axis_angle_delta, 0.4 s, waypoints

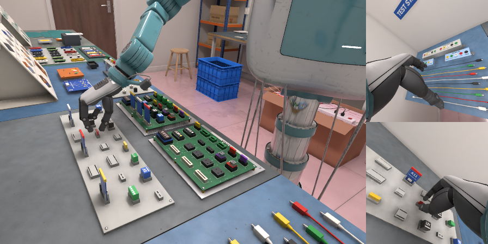R 372 -511 29, 9 -7 -99, 77 -63 11, 5, tips 15 33 125, 16 61 126, 6 44 74. L 491 113 307, 0 0 -100, -100 0 0, 96, tips 15 12 123, 21 -106 124, 4 -106 125. Base. Camera 801 -82 356, -82 -33 -47, -40 91 5

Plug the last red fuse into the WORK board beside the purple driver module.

right position: 0.1 0.1 -0.4; rotation: -0.47 -0.88 0.00 0.1; gripper: 0.4; thumb: 0.0 0.0 0.0; index: 0.0 0.0 0.0; middle: 0.0 0.0 -0.1
left position: 0.0 0.0 0.0
base: 0.0 0.0 0.0
